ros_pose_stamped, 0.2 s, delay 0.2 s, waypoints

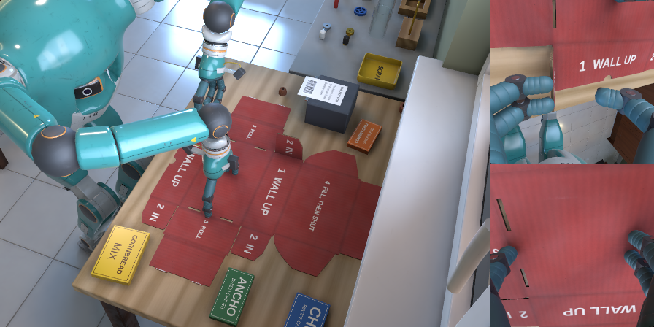R 588 -78 17, 1 1 -100, -19 98 1, 117, tips 0 -69 145, 12 66 146, -12 65 146. L 447 69 76, 9 -44 -89, 17 -88 45, 39, tips 0 31 130, 12 -25 128, -12 -25 128. Base. Camera 1023 -648 1000, -34 53 -78, 84 54 0
right_pose: {position: {x: 0.5885, y: -0.0782, z: 0.0172}, orientation: {x: -0.096, y: 0.995, z: 0.004, w: 0.006}}
right_gripper: {position: 0.1171}
right_thumb: {thumb_x: 0.0000, thumb_y: -0.0688, thumb_z: 0.1447}
right_index: {index_x: 0.0115, index_y: 0.0656, index_z: 0.1460}
right_middle: {middle_x: -0.0115, middle_y: 0.0651, middle_z: 0.1463}
left_pose: {position: {x: 0.4470, y: 0.0686, z: 0.0755}, orientation: {x: 0.968, y: 0.093, z: 0.023, w: 0.231}}
left_gripper: {position: 0.0385}
left_thumb: {thumb_x: 0.0000, thumb_y: 0.0308, thumb_z: 0.1296}
left_index: {index_x: 0.0115, index_y: -0.0251, index_z: 0.1279}
left_middle: {middle_x: -0.0115, middle_y: -0.0246, middle_z: 0.1280}
base: {forward: 0.0000, left: 0.0000, turn_left: 0.000}

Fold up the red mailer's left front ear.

right_pose: {position: {x: 0.5882, y: -0.0804, z: 0.0002}, orientation: {x: -0.094, y: 0.996, z: 0.005, w: 0.002}}
right_gripper: {position: 0.1134}
right_thumb: {thumb_x: 0.0000, thumb_y: -0.0646, thumb_z: 0.1461}
right_index: {index_x: 0.0115, index_y: 0.0655, index_z: 0.1471}
right_middle: {middle_x: -0.0115, middle_y: 0.0636, middle_z: 0.1478}
left_pose: {position: {x: 0.4591, y: 0.0140, z: 0.0692}, orientation: {x: 0.975, y: 0.092, z: 0.018, w: 0.203}}
left_gripper: {position: 0.0420}
left_thumb: {thumb_x: 0.0000, thumb_y: 0.0314, thumb_z: 0.1295}
left_index: {index_x: 0.0115, index_y: -0.0283, index_z: 0.1310}
left_middle: {middle_x: -0.0115, middle_y: -0.0295, middle_z: 0.1312}
base: {forward: 0.0001, left: 0.0001, turn_left: 0.000}
